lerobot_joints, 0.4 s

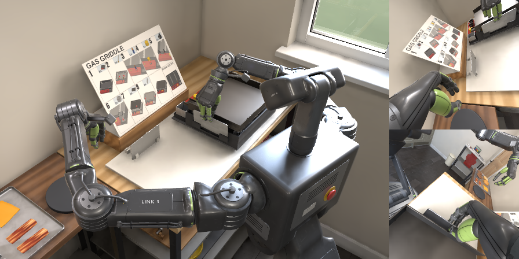R joints 82 36 -71 82 111 -85 -59, 492 -113 1019, 2 -3 -100, -26 97 -4, 1, tips 15 41 123, 24 57 125, 6 57 125, -10 42 56, -22 41 51. L joints 95 60 -81 81 105 -70 -25, 552 320 1083, 0 1 -100, -70 71 1, 18, tips 15 -30 124, 24 -64 126, 7 -63 125, -10 -40 66, -21 -39 59. Torso joints 430. Base. Camera -370 677 1929, 59 -49 -64, -62 -78 2
{"right_j1.pos": 81.5, "right_j2.pos": 35.8, "right_j3.pos": -70.7, "right_j4.pos": 81.8, "right_j5.pos": 110.8, "right_j6.pos": -84.6, "right_j7.pos": -59.5, "right_grip.pos": 1, "right_thumb_x.pos": 15.2, "right_thumb_y.pos": 41.5, "right_thumb_z.pos": 123.4, "right_index_x.pos": 24.2, "right_index_y.pos": 57.1, "right_index_z.pos": 125.2, "right_middle_x.pos": 5.6, "right_middle_y.pos": 57.1, "right_middle_z.pos": 125.4, "right_ring_x.pos": -10.1, "right_ring_y.pos": 42.1, "right_ring_z.pos": 56.3, "right_little_x.pos": -21.8, "right_little_y.pos": 41.5, "right_little_z.pos": 51.2, "left_j1.pos": 95.4, "left_j2.pos": 60.2, "left_j3.pos": -80.6, "left_j4.pos": 81.2, "left_j5.pos": 104.8, "left_j6.pos": -70.5, "left_j7.pos": -25.0, "left_grip.pos": 19, "left_thumb_x.pos": 15.4, "left_thumb_y.pos": -30.5, "left_thumb_z.pos": 123.9, "left_index_x.pos": 23.5, "left_index_y.pos": -63.7, "left_index_z.pos": 125.8, "left_middle_x.pos": 6.7, "left_middle_y.pos": -63.2, "left_middle_z.pos": 125.4, "left_ring_x.pos": -10.0, "left_ring_y.pos": -39.9, "left_ring_z.pos": 65.7, "left_little_x.pos": -21.4, "left_little_y.pos": -38.5, "left_little_z.pos": 59.0, "t1.pos": 430.5, "forward.pos": 0.0, "left.pos": 0.0, "turn_left.pos": 0.0}

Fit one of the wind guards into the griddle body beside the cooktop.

{"right_j1.pos": 81.3, "right_j2.pos": 35.9, "right_j3.pos": -70.7, "right_j4.pos": 81.9, "right_j5.pos": 110.8, "right_j6.pos": -84.4, "right_j7.pos": -59.5, "right_grip.pos": 14, "right_thumb_x.pos": 15.0, "right_thumb_y.pos": 30.7, "right_thumb_z.pos": 124.6, "right_index_x.pos": 24.3, "right_index_y.pos": 59.3, "right_index_z.pos": 125.3, "right_middle_x.pos": 5.5, "right_middle_y.pos": 59.3, "right_middle_z.pos": 125.6, "right_ring_x.pos": -10.2, "right_ring_y.pos": 42.0, "right_ring_z.pos": 56.2, "right_little_x.pos": -21.4, "right_little_y.pos": 41.5, "right_little_z.pos": 51.1, "left_j1.pos": 95.4, "left_j2.pos": 60.2, "left_j3.pos": -80.6, "left_j4.pos": 81.2, "left_j5.pos": 104.8, "left_j6.pos": -70.5, "left_j7.pos": -24.9, "left_grip.pos": 19, "left_thumb_x.pos": 15.2, "left_thumb_y.pos": -29.7, "left_thumb_z.pos": 124.2, "left_index_x.pos": 23.5, "left_index_y.pos": -63.6, "left_index_z.pos": 125.8, "left_middle_x.pos": 6.7, "left_middle_y.pos": -63.2, "left_middle_z.pos": 125.4, "left_ring_x.pos": -10.1, "left_ring_y.pos": -39.9, "left_ring_z.pos": 65.9, "left_little_x.pos": -21.1, "left_little_y.pos": -38.5, "left_little_z.pos": 59.0, "t1.pos": 430.5, "forward.pos": -0.1, "left.pos": 0.1, "turn_left.pos": 0.0}
